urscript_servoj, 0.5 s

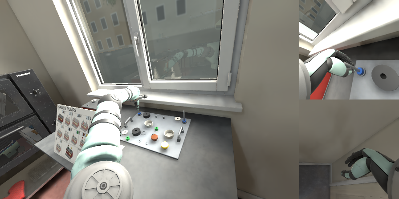R joints 118 37 -71 41 103 -97 70, 721 -148 322, 0 1 -100, 98 -19 0, 22, tips 13 22 105, 20 56 105, 5 57 106. L joints 79 94 -111 40 122 -48 56, 414 826 70, 1 0 -100, -25 -97 0, 2, tips 13 -33 104, 20 -49 105, 5 -46 104. Torso joints 182. Base. Head 59 20. Camera 154 82 510, 40 80 -44, 84 -52 -18
servoj([2.0545, 0.6472, -1.2381, 0.7150, 1.8013, -1.6957, 1.2201]) # right
rq_move(186) # right
set_thumb([0.013, 0.022, 0.105]) # right
set_index([0.020, 0.056, 0.105]) # right
set_middle([0.005, 0.057, 0.106]) # right
servoj([1.3765, 1.6375, -1.9315, 0.6964, 2.1310, -0.8291, 0.9816]) # left
rq_move(250) # left
set_thumb([0.013, -0.033, 0.104]) # left
set_index([0.020, -0.049, 0.105]) # left
set_middle([0.005, -0.046, 0.104]) # left
set_torso([0.182])
set_base([0.000, 0.000, 0.0000])
set_head([1.0271, 0.3543])

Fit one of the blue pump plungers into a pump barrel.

servoj([2.0346, 0.5888, -1.2332, 0.6777, 1.7734, -1.6455, 1.1808]) # right
set_index([0.020, 0.056, 0.106]) # right
servoj([1.4861, 1.6993, -1.9229, 0.7740, 2.0332, -0.9129, 1.0534]) # left
rq_move(255) # left
set_thumb([0.014, -0.042, 0.101]) # left
set_index([0.019, -0.043, 0.103]) # left
set_middle([0.005, -0.043, 0.103]) # left
set_base([0.000, 0.000, -0.0004])
